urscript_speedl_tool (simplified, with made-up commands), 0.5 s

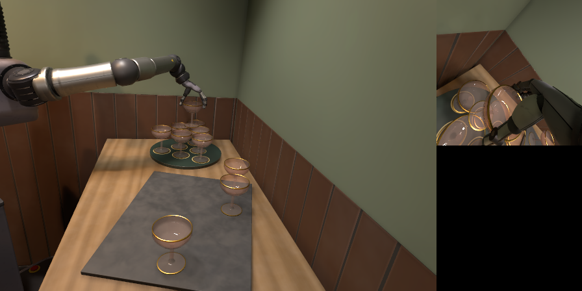R -86 311 1231, -1 100 -2, 99 1 13, 81, tips 13 -16 101, 17 91 103, 3 88 106, -10 86 103. Base. Camera 525, 3 37 93, 100 -8 0

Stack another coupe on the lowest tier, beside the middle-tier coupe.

speedl(in_tool([-0.005, 0.001, -0.049, -0.02, 0.03, -0.02]), a=5)
rq_move(0)
set_thumb([0.000, -0.005, -0.004])
set_index([0.001, 0.010, -0.006])
set_middle([0.000, 0.015, -0.008])
set_ring([0.000, 0.019, -0.010])
set_base([0.000, 0.000, 0.000])
